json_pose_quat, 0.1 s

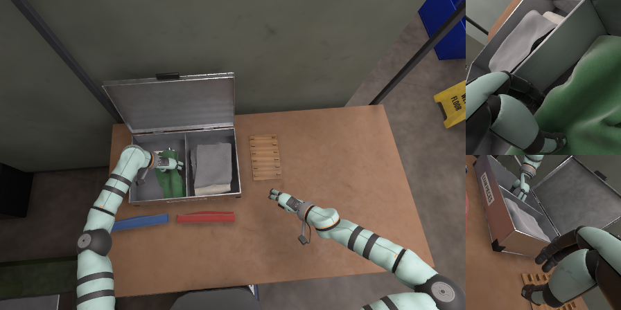R 456 -241 962, 24 24 -94, 67 66 34, 28, tips 13 19 104, 18 60 105, 3 59 105. L 626 134 871, 0 0 -100, -11 99 0, 36, tips 13 -15 104, 17 -63 105, 3 -64 106. Base. Camera 298 -72 1891, 34 -3 -94, -9 -100 0
{"right": {"position": [0.456, -0.241, 0.962], "rotation": [0.067, 0.381, 0.908, 0.160], "gripper": 0.028, "thumb": [0.013, 0.019, 0.104], "index": [0.018, 0.060, 0.105], "middle": [0.003, 0.059, 0.105]}, "left": {"position": [0.626, 0.134, 0.871], "rotation": [0.000, -0.055, 0.998, 0.000], "gripper": 0.036, "thumb": [0.013, -0.015, 0.104], "index": [0.017, -0.063, 0.105], "middle": [0.003, -0.064, 0.106]}, "base": [0.000, 0.000, 0.000]}

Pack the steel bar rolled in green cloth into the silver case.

{"right": {"position": [0.456, -0.240, 0.962], "thumb": [0.012, 0.018, 0.104]}, "left": {"position": [0.626, 0.135, 0.868], "rotation": [0.001, -0.055, 0.998, 0.000], "gripper": 0.037, "thumb": [0.013, -0.015, 0.105], "index": [0.017, -0.064, 0.106], "middle": [0.003, -0.064, 0.105]}}
